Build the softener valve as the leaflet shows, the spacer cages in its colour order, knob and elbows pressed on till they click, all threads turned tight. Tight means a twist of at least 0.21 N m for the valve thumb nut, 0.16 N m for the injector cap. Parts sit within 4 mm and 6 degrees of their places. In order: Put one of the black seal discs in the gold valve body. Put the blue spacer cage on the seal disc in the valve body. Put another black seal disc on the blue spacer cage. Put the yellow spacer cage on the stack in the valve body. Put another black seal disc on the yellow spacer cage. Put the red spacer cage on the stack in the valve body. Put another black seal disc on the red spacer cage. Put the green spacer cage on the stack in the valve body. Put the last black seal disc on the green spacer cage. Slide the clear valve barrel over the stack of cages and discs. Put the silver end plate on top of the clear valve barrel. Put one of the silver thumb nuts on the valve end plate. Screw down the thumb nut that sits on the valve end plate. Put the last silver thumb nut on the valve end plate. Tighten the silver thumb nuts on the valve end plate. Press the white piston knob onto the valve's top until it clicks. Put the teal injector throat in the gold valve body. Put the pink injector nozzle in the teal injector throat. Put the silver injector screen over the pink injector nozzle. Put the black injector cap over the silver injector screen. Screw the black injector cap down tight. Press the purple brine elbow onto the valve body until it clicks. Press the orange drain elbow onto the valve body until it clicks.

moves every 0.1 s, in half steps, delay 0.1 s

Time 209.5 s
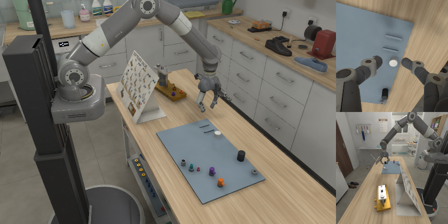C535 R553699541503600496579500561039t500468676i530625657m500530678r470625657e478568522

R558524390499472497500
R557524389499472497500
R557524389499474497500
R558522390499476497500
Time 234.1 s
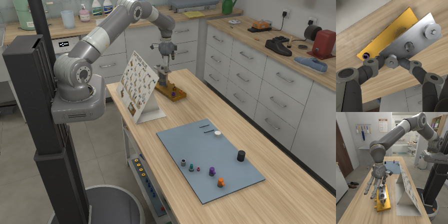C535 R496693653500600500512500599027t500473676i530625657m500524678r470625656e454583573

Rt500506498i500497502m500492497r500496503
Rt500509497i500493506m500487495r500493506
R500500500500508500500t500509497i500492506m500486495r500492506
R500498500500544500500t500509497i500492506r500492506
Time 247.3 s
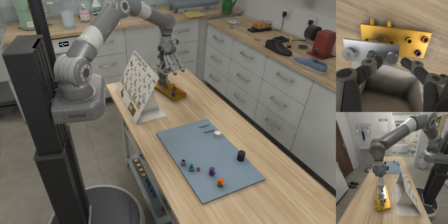C535 R497690652500600500579500439036t500469676i530621659m500529678r470617663e440582581

R500500500500392500500r500508493
R499500502500392500500i500501499r500505496
R500500500500394500500r500505496
R500500500500396500500r500503497
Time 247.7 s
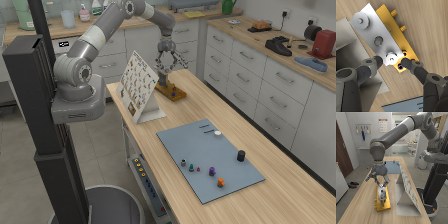C535 R497690653501600500598499518036t500469676i530624657m500529678r470623659e446582577

R500504500500418500500
R500512500500460500500r500502498
R500516500t500505500m500495500
R501510498500504500500r500503497
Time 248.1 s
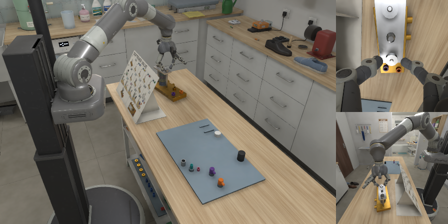C535 R497693653500600500584500553035t500469676i530625657m500528678r470622659e448583576

Rt500505500m500495500
Rt500505500m500495500
R498500499t500502500i500499501m500496499r500503497
Rt500502500i500501500m500498500
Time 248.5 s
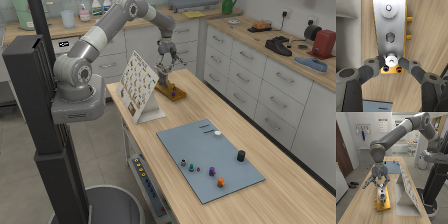C535 R497693653500600500586499552024t500475676i530625657m500522678r470621660e448583576

Rt500502499i500499501m500496499r500503497
R500500500500522500500t500506498i500495504m500491497r500500499
R500500500500564500500t500509497i500492507m500486495r500496503
R498500499499594502500i500491507m500488495r500493505
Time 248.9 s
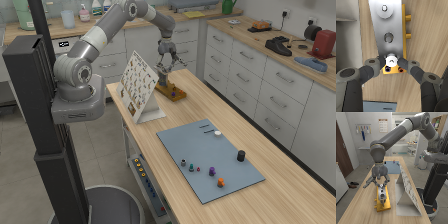C535 R497693653501600500595499531021t500476675i530618663m500520678r470617664e447583577

R498500499500604500500i500493505m500488496r500494504
R500500500500604500500i500494504r500497502
R500498500500604500500t500507498m500489497r500499500
R500500500500606500500i500501499
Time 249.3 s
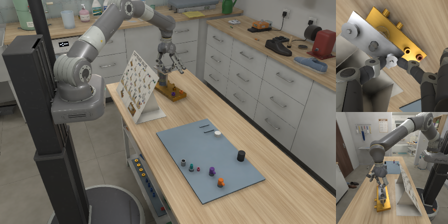C535 R497693652500600500583500444021t500476675i530605672m500520678r470604672e442584580

R499500497500606500500i500503498
R499500497501604498500t500506498m500490496
R498500499501604498500m500491497
R498500499500606500500t500505498m500492497
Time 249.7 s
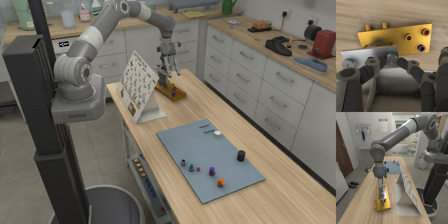C535 R496693652500600500516500401021t500476675i530605672m500520678r470602674e436585584

R500500500500604500500i500503498
R500500500500584500500m500493498r500506496
R500500500500542500500t500506498m500491497
Rt500503499i500502499m500495498r500503498
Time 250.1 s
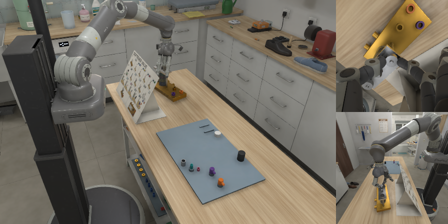C535 R496693652500600500468500405021t500476675i530605672m500520678r470603674e433587586

R501498498500500500500t500501500i500501500m500499500r500501500
R501492498t500499500m500501500r500499500
R501484498t500497500m500503500r500501500
R501482498500480500500t500496500m500504500r500499500
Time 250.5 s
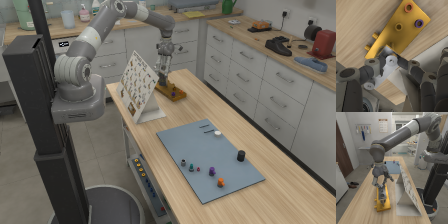C535 R496691652500600500468500405023t500475676i530605672m500522678r470601674e433586586

R500490500500440500500t500494500i500506496m500507500r500507496
R500498500500412500500i500512491r500514491
R500500500500402500500i500509493r500518487
R500500500500400500500i500513490r500513490
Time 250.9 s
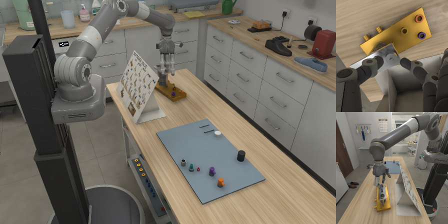C535 R497690652500600500526500403035t500470676i530611668m500528678r470614666e436584583

R500498500500402500500i500512490m500501500r500509492
R503498499500402500500i500510492r500509492
R500500500500402500500r500509492
R500500500500402500500i500505496r500509492
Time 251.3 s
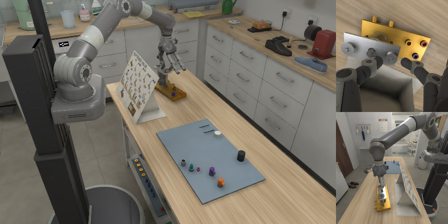C535 R497690652500600500586500448036t500469676i530618663m500529678r470619662e441582580

R500500500500402500500i500505496r500505496
R500500500500402500500i500505496r500504496
R500500500500402500500i500504496r500502498
R500498500500404500500i500502498r500501499
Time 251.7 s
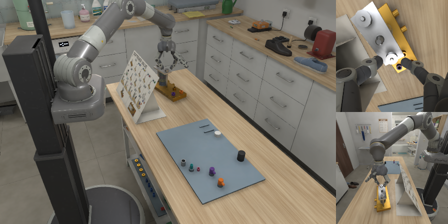C535 R497690653501600500598499522036t500469676i530623659m500529678r470624657e446582577

R500498500500404500500i500503497
R500500500500402500500
R500500500500402500500
R500506500500420500500
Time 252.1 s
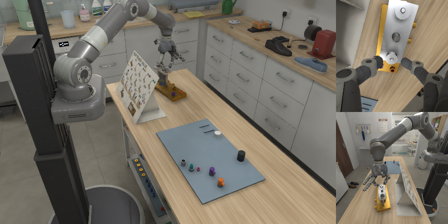C535 R497690653500600500556499583036t500469676i530622659m500529678r470625657e451582574

R498516499500462500500
R498520499t500504500i500502498m500495500
R500512500500504500500
Rt500504500
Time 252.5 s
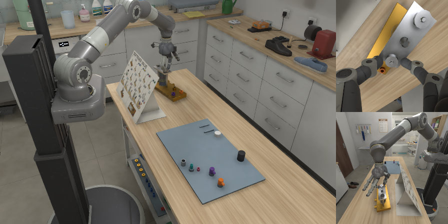C535 R496694653500600500541499591031t500471676i530622660m500526678r470625657e452583574

Rt500504500m500495500
R500498500500502500500t500504500
R500500500t500501500m500498500
Rt500504499i500501499m500494498r500497503
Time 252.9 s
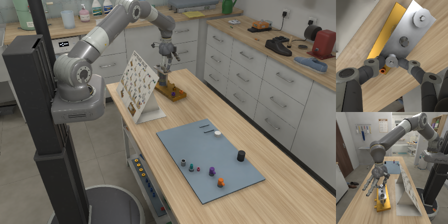C535 R497693653500600500542499591024t500474676i530621660m500522678r470625657e452583574

R501500498500520500500t500510497i500499501m500484494r500494505
R501500498500560500500t500519493i500496503m500472488r500493506
R501500498500592500500t500524490i500494505m500465482r500492506
R501498498500602500500i500492506r500492506
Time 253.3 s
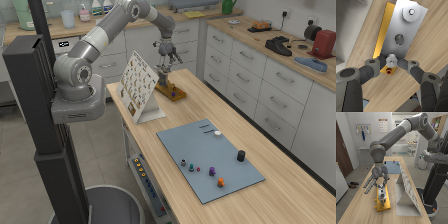C535 R497694653501600500575499566020t500476675i530617663m500520677r470618663e450583576

R501498498500602500500t500524490i500492506m500464482r500492506
R501498498500602500500r500492505
R501498498500584500500i500494504r500492505
R501498498502542501500r500492505
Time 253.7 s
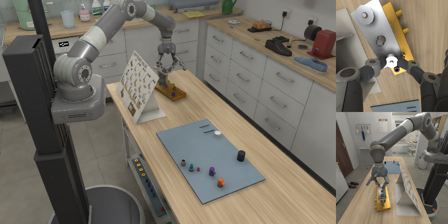C535 R497694653500600500600500500020t500476675i530609669m500520677r470608670e445584578

R501498498500512500500r500492505
Ri500497501r500492504
hold
R501498498500512500500t500523491i500497502m500466484
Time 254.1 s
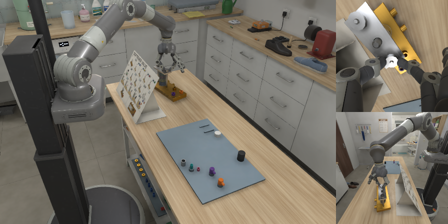C535 R497693652500600500600500496020t500476675i530604672m500520677r470598675e445584579

R501500498500534500500t500521492i500494503m500468485r500496501
R501500498500540500500m500469486
R501498503503524499500t500520492i500497501m500470486
Rt500511496i500501499m500483494r500501500
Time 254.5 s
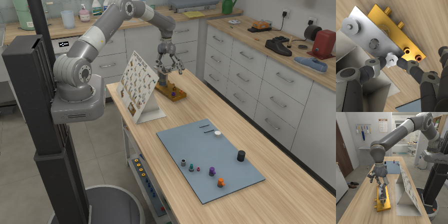C535 R497693652500600500597500475020t500476675i530599675m500519677r470594676e444583579

R502498505t500501500i500503499m500499500
Rt500499500i500503499m500502500
R500498504t500498500m500503500
Rt500497500m500503500
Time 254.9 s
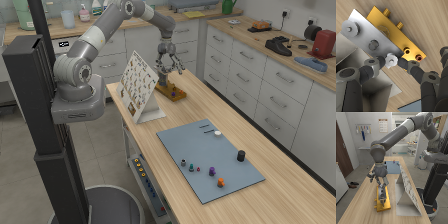C535 R497693652500600501597500474025t500474676i530603673m500522678r470596676e444583579

Rt500494500i500505497m500507500r500507496
R499488502t500494500i500513491m500507500r500517491
R499466502500496500500t500497500i500517488m500505500r500517490
R495448507500486500500t500499500r500516489
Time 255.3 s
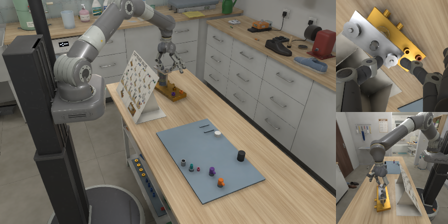C535 R497690653500600501597500475037t500468676i530613666m500529678r470610669e443581578

R487446516500470500500i500510492r500512490
R476460531498452499500i500506495r500511492
R466486546498434499500
R458508554497422501500i500502498r500504497
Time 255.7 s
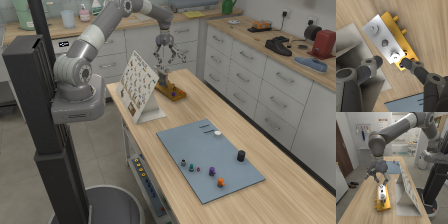C535 R492681659501600501599499511037t500468676i530623658m500529678r470624658e442581579

R457514558499418502500i500501499
R461518553500428500500
R470524542500448500500i500501499
R481526525502470501500
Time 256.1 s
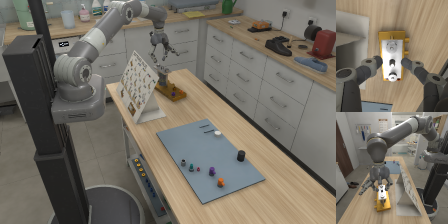C535 R483686670500600499580500560037t500468676i530624657m500529678r470624657e442592584

R494514510502488501500
hold
hold
hold
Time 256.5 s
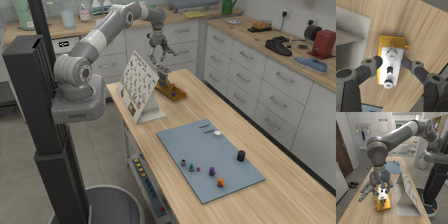C535 R482687672500600500577500564037t500468676i530625657m500529678r470624657e442594585

R500512500500490500500
R500524500500482500500
R500528500500480500500
R500524500500482500500t500504500m500496500
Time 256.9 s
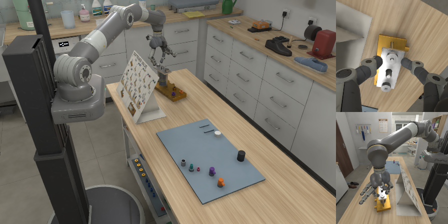C535 R482692672500600500569500572037t500468676i530625657m500529678r470625657e442596586

R500514500t500505500m500495500
R500506500501502498500t500505500
Rt500505500m500495500
Rt500505500m500495500
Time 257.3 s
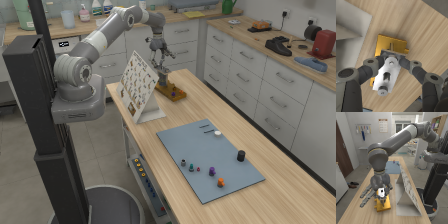C535 R482694672501600500567499574026t500474676i530625657m500523678r470625657e442597586

R501498498t500505500m500495500
Rt500501500m500499500
Rt500509497i500497503m500486495r500497502
Rt500518493i500493506m500473488r500494505
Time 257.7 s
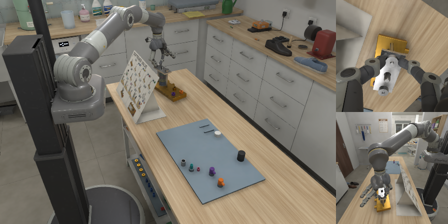C535 R482694672501600500567499574021t500476676i530624658m500521678r470623659e442596586

Rt500526488i500493506m500462480r500493506
R501498498500504500500i500492506m500464481r500492506
R501498498500522500500t500525489i500492506m500463481r500492506
R503498499500544500500i500492506r500492506
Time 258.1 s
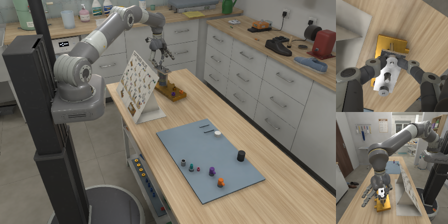C535 R482694672501600500572499569019t500477675i530615665m500520677r470615665e442597586

R503498499500554500500i500492505r500492505
R503498499500552500500i500492505r500492505
R503498499500534500500i500492505r500492505
Ri500492505r500492505
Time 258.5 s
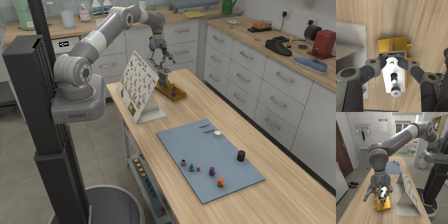C535 R482694672501600500591499542020t500477675i530606671m500520677r470605671e441597587

R504498495500504500500i500492504r500492504
hold
R504498495500506500500
R504498495500530500500i500496501r500497501
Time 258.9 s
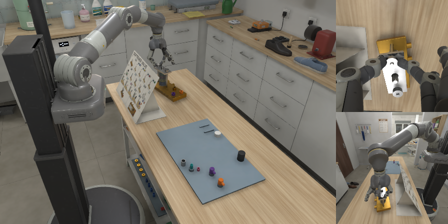C535 R482694673500600500592499540020t500477675i530598675m500520677r470597675e441597586

R502498494500550500500
R503498493499536502500
hold
R503498488498504499500
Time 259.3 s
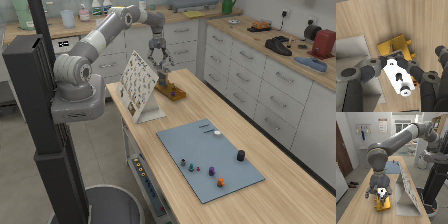C535 R482694673500600501598500518018t500478675i530594676m500520677r470595676e440597587

hold
hold
R501498492t500518493m500471487
R502496494t500506498m500490497
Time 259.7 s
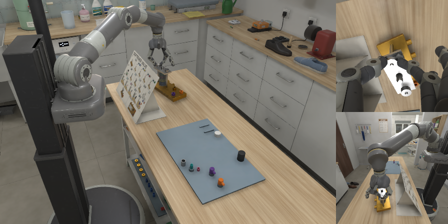C535 R482694673501600501598499518018t500478675i530594676m500520677r470595676e440597587

R502496490t500499500m500501500
R503496488500498500500t500498500m500502500
R502496490500474500500t500497500m500503500
R502498496500448500500t500497499m500503499
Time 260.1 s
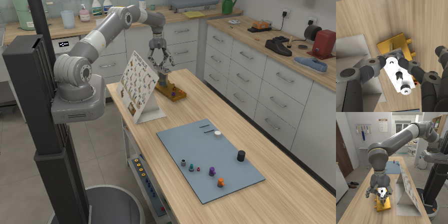C535 R482693672501600501597499525025t500475676i530594676m500523678r470595676e440596586

R500502500500436500500t500494500i500514493m500506500r500514493
R497504501499440502500t500499500i500531481m500497500r500529481
R498502499500466500500t500503499i500527483m500495499r500526483
R500500500500492500500t500508498i500511493m500489497r500510493
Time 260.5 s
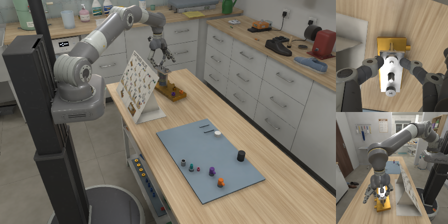C535 R482694672500600501579499561026t500473675i530621660m500522677r470621660e442596586

Rt500502500i500506495m500498500r500506495
Rt500498501m500502501
R500500500500502500500t500501500i500502498m500496499r500502498
Rt500505499i500497503m500490497r500494505
